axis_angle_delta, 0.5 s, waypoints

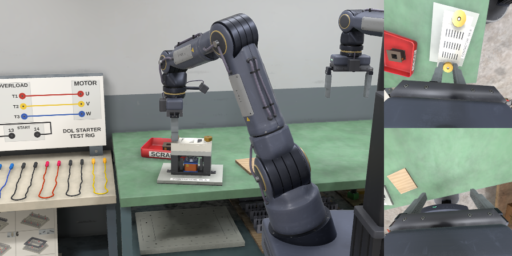R 450 -76 238, 0 0 -100, 0 -100 0, 110. L 369 464 128, 0 0 -100, -100 0 0, 23. Base. Camera -1059 454 577, 96 -3 -29, -3 -100 0

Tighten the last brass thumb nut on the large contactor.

right position: 0.0 0.0 0.0; rotation: 0.53 -0.84 -0.04 0.1
left position: 0.0 0.0 -0.1; rotation: 0.00 -0.01 -1.00 32.4; gripper: 3.8
